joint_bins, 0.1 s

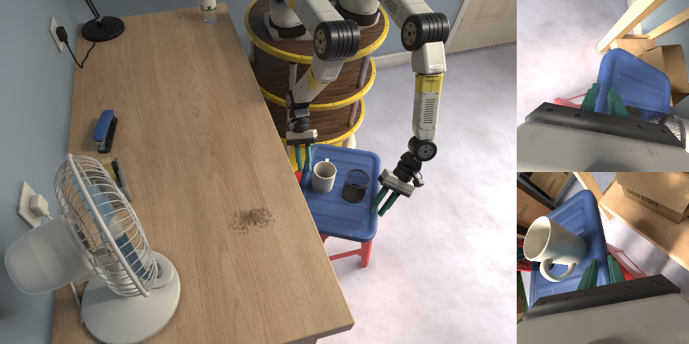R joints -5 84 -16 126 0 -70 41, 506 -192 581, 64 -5 -76, -46 -83 -33, 24. L joints -1 87 -6 64 71 30 94, 751 -10 581, 27 -52 -81, -45 -81 37, 25. Camera 1325 -568 1682, -60 14 -78, 25 97 -2

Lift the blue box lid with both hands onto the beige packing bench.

125 115 125 134 120 135 126 0 129 116 128 141 132 124 128 0
